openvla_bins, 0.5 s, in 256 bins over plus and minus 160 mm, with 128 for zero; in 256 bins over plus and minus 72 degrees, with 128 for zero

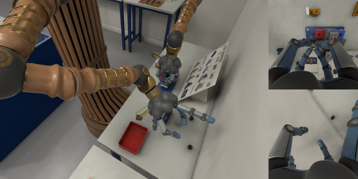R 193 161 651, 62 77 16, 55 -57 61, 55, tips 0 -38 179, 146 0 158, 0 37 179, -146 0 158. L 204 -71 995, 0 63 78, -26 -75 61, 22, tips 0 22 177, 21 0 177, 0 -20 177, -21 0 177. Base. Camera 845, 0 -63 -78

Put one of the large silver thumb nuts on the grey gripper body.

128 128 128 128 128 128 72 128 128 128 128 128 128 128 128 128 128 128 128 128 127 127 128 128 128 31 128 134 130 136 128 132 128 120 132 120 128 132 128 128 128
